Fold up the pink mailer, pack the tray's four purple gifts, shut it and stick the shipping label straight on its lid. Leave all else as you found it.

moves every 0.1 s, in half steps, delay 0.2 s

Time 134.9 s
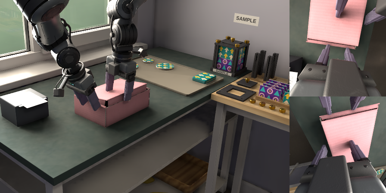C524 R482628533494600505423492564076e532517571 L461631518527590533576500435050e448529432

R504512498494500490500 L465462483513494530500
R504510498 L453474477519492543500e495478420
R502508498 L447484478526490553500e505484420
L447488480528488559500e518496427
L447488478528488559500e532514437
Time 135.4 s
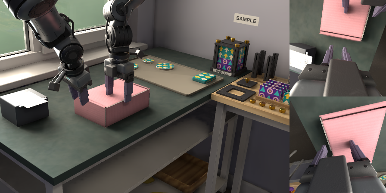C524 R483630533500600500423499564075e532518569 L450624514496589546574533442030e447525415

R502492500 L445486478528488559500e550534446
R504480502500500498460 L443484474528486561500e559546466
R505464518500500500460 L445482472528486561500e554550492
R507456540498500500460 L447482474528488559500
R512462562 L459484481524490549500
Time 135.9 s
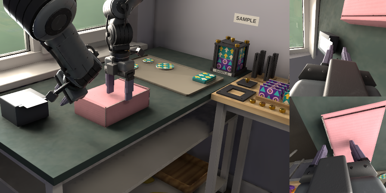C524 R483626534500600500423500564075e532515572 L435620506447559562547580464030e459533404

R516474576500500498460 L474488487515494536500
R517480580500500498471 L488494492509496520500
R517480580e529470545
R517480580498500498500
R517482580
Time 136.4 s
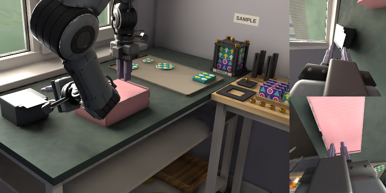C524 R488618554501600500423501564020e540508586 L429617503431534564525594477030e466540407

R518482577 L500500500
R516482572
R512486554
R507492532
R504498512
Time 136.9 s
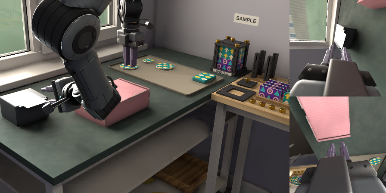C524 R492613574501600499423502564020e548502595 L429617503431534564525594477030e466540408

R500500504
hold
hold
L492512506
L484526515
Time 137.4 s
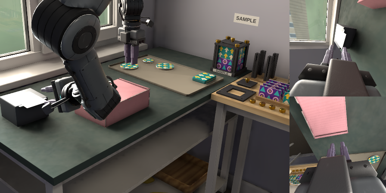C524 R492612576501600499423502564020e549501596 L429617503431534564525594477030e466540408

L473542527
L465552535
L461540537
L465520533
L471506525
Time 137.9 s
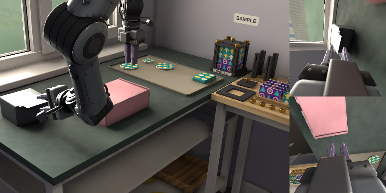C524 R492612576502600499423502564020e549501595 L421627511431533564525594477030e469546419

L479502519
L488500512
hold
L500500498
L500500498498500500470
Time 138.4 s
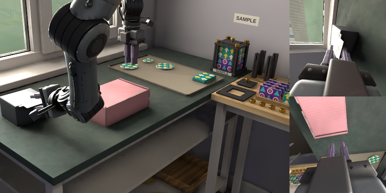C524 R492612576502600499423502564020e549501595 L416628515431534564525594477030e469546424

hold
hold
hold
hold
hold
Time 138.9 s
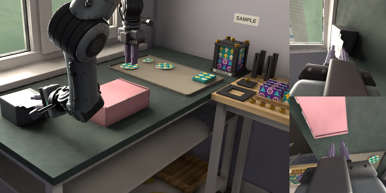C524 R492612576502600499423502564020e549501596 L416628515431534564525594477002e469546424

hold
hold
L500494498
L500478498
L500454498e467474469
